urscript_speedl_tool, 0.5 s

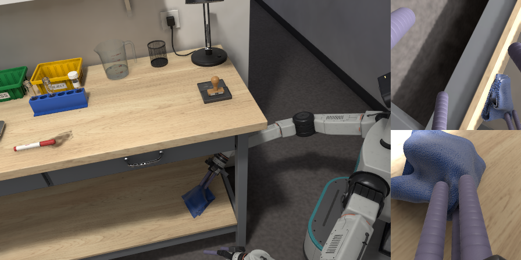R -69 1279 1098, -63 60 -49, -57 -79 -23, 16. L -31 1383 753, -74 53 41, -58 -81 1, 114. Camera 1605, -5 64 77, 100 9 0

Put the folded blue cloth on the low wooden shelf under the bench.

speedl(in_tool([-0.047, -0.076, -0.003, 0.12, -0.04, -0.27]), a=5) # right
rq_move(236) # right
speedl(in_tool([0.000, 0.000, 0.000, 0.00, 0.00, 0.00]), a=5) # left
rq_move(5) # left
